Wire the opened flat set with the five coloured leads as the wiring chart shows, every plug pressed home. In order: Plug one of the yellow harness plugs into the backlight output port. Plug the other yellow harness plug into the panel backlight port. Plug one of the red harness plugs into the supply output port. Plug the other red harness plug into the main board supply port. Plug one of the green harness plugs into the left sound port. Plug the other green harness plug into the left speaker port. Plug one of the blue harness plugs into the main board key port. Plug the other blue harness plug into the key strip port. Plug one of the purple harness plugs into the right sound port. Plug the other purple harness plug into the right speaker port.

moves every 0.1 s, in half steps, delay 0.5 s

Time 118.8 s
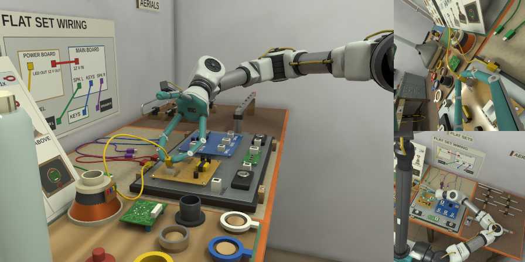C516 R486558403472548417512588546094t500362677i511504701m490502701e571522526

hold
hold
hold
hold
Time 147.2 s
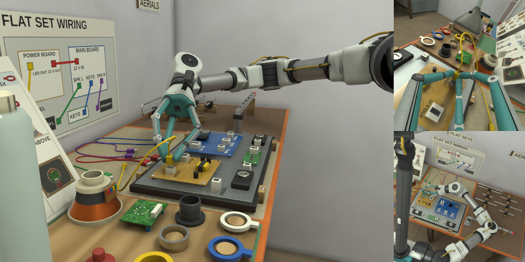C516 R484559405489552415402511519008t500481702i506502699m494502699e563529520

hold
R502504500
R502504500
hold
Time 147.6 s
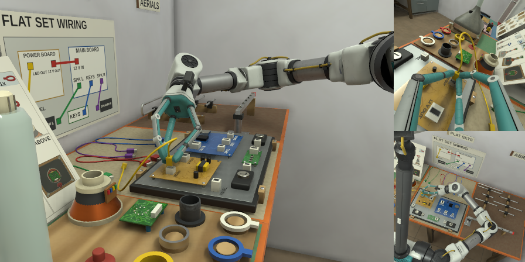C516 R484560405489552415402511519008t500481702i506502699m495502699e563530520

hold
hold
hold
R500506498
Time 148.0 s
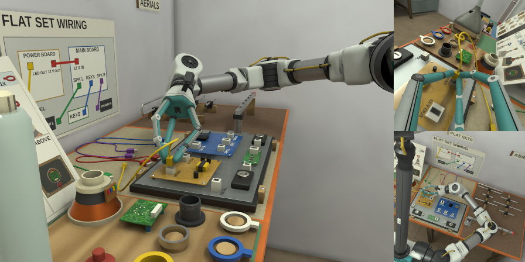C516 R484560405489552415402511519008t500481702i507501699m495502699e563530520

R502508500
R502510500
R501510502
hold
hold
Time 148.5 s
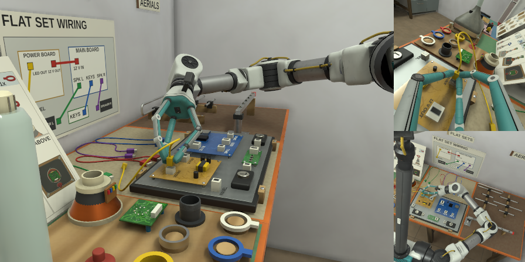C516 R484560405489551415402511519008t500481702i507501699m496502699e563530520

R500508500
hold
hold
R500510502
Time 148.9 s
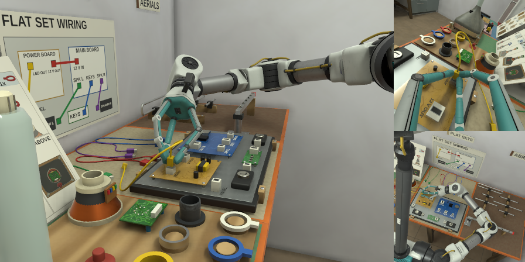C516 R484561405489551415402511518008t500480702i509500699m498502698e564530520

R500512502
R499514504
R497514503
hold
hold
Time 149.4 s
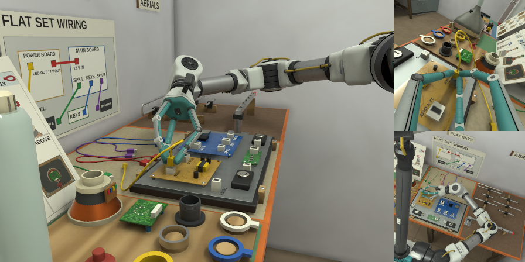C516 R484561405489551415402511518008t500480702i509500699m498501698e564531520

hold
hold
hold
hold
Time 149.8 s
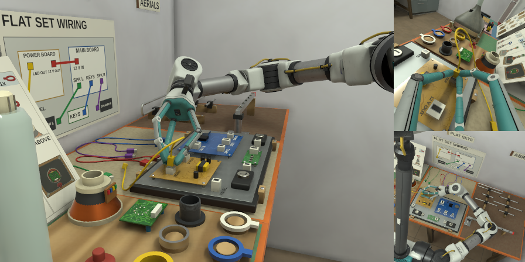C516 R484562406490551415402511518008t500479702i510499699m499500697e564531520

Ri494506500m493504503
Ri491510500m489507505
Ri489510500m487508506
R498504500i494503500m492504503
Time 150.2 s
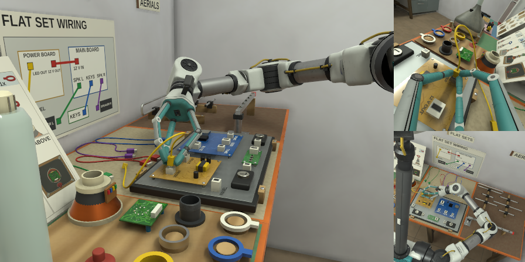C516 R484562406490551415402511518008t500479702i510499699m499500697e564531520

Ri502496500m496501501
Ri508488499m501497498
Ri509487498m505494495
Ri508487498m506493495
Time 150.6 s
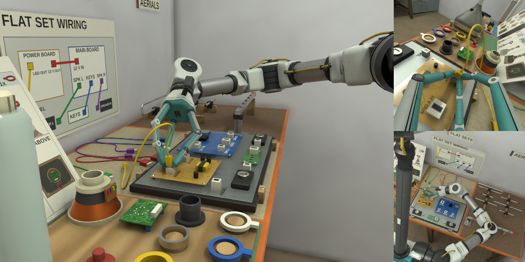C516 R484563406490551415402511518011t500483701i503508699m492505701e564532520

Ri507486498m507493495
Ri503488499m505493497
Ri497492500m502493500
hold
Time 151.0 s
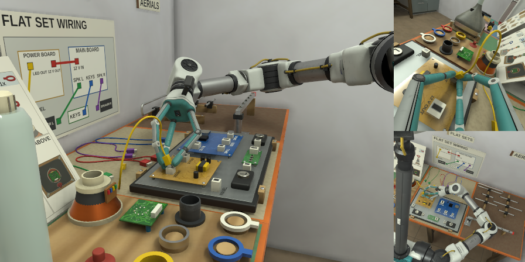C516 R484563406490552415402511518010t500484701i504507699m492505701e564531520

Ri487510499m492505505
Ri484509497m488507506
Ri482508495m484509506
Rt500506498i491497495m490504502
